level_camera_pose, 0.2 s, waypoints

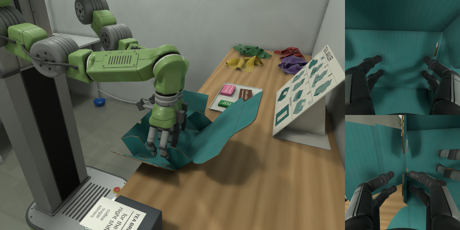R -17 442 549, -3 100 -6, 41 7 91, 31, tips 18 -25 146, 18 22 145, -18 22 146, -18 -22 145. L 11 500 708, 0 100 0, 40 0 92, 90, tips 19 53 146, 18 -53 146, -18 -53 146, -18 54 146. Base. Camera 1317, 1 51 86, 100 -2 0
R496611387497600494541507591031t500500500i500500500m500500500r500500500 L503625427500600500540500592090t500500500i500500500m500500500r500500500 B500500500

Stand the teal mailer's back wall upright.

R496611387497600494541507591033t500501501i500503501m500497500r500503500 L503626427500600500540500592090t500501500m500500501r500499500 B500499500
